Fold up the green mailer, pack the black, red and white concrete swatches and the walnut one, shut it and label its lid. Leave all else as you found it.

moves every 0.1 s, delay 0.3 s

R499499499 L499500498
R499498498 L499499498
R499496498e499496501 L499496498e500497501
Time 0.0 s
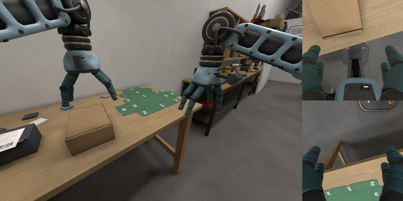C526 R543544328500600500406500466112t519434631i519566631m481566631r481434631e596521283 L453534323500600500594500534112t519566631i519434631m481434631r481566631e438511255 E480525

R500492498e500492500 L499491499e501493501
R500487499e500487501 L500487499e500488501
R500482499e500482501 L500482498e500483501
R499477499e499478501 L500478498e500479501
R499473498e499474501 L499473498e501476502
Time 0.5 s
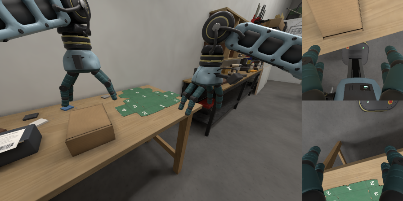C526 R543544328500600500406500466112t519434631i519566631m481566631r481434631e596521283 L453533323500600500594500534112t519566631i519434631m481434631r481566631e438511255 E480525

R499469498e498471500 L499469498e503475503
R500466498e497470500 L499467498e505476505
R500468499e498471500 L499469499e504476504
R499469499e498472501 L500470499e503475503
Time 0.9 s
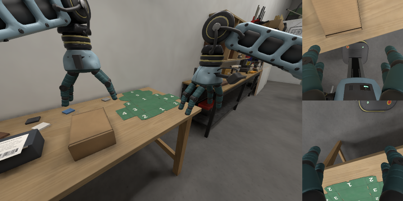C526 R543543328500600500406500466112t519434631i519566631m481566631r481434631e596520283 L453533323500600500594500534112t519566631i519434631m481434631r481566631e438512256 E480525

R499471499e499472501 L500472499e501473502
R499470499e499471501 L499471498e501473502
R499472498e500472500 L499472498e500473501
R499472498e499472500 L499472498e500473501
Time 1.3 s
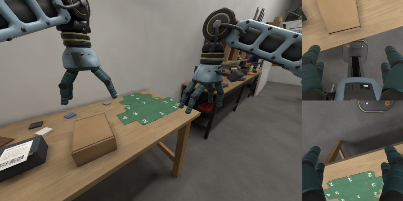C526 R543542328500600500406500466112t519434631i519566631m481566631r481434631e596521283 L453532323500600500594500534112t519566631i519434631m481434631r481566631e439513256 E480525

R499472498e499472501 L499472498e501474502
R500472499e499473501 L499472498e500474501
R500473499e500473501 L499473498e500474501
R499472499e499472501 L499472498e501474502
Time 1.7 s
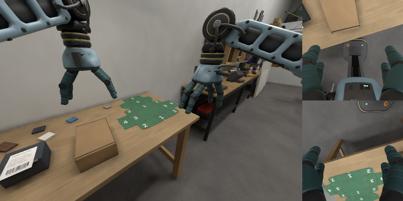C526 R543542328500600500406500466112t519434631i519566631m481566631r481434631e596520283 L453532323500600500594500534112t519566631i519434631m481434631r481566631e439512256 E480525

R499472498e499472501 L500473498e500474501
R499472498e499472501 L500473498e500474501
R499471498e499472501 L499472498e501474502
R499472499e499472501 L499472498e501474501
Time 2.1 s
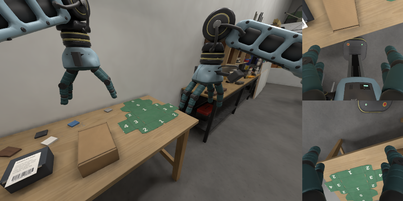C526 R543542328500600500406500466112t519434631i519566631m481566631r481434631e596520283 L453532323500600500594500534112t519566631i519434631m481434631r481566631e439512256 E480525

R499473499e500473501 L499473498e500473501
R500472498e500473501 L499473498e500473501
R500471498e499472500 L499471498e501474502
R499471498e499472500 L499472498e501474501
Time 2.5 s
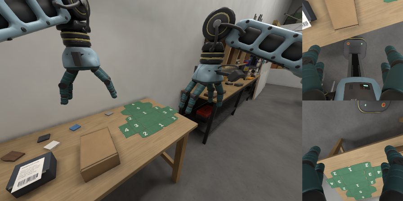C526 R543542328500600500406500466112t519434631i519566631m481566631r481434631e596520283 L453532323500600500594500534112t519566631i519434631m481434631r481566631e439512256 E480525

R499472498e499472501 L500472498e501474502
R499472498e499472501 L499473498e500473501
R499472499e499472501 L499472498e500473501
R499472499e499472501 L499473498e500473501
